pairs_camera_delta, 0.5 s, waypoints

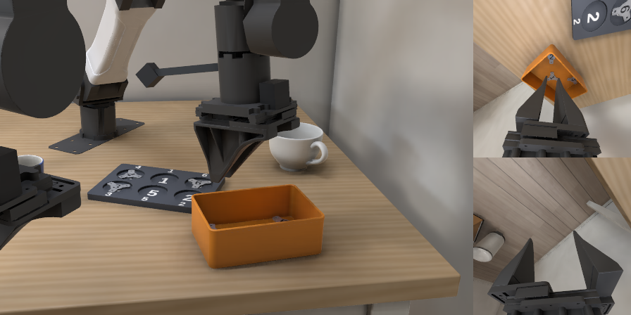R -215 89 410, -1 93 36, 46 -32 83, 75. L -19 16 717, 6 96 28, 60 -26 75, 18. Camera 363, 2 -93 -36

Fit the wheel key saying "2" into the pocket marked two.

R: position x=+0 y=+0 z=+0 | L: position x=+2 y=+69 z=+19 rotation rx=+2.3 ry=-8.8 rz=-1.4 grip=-1
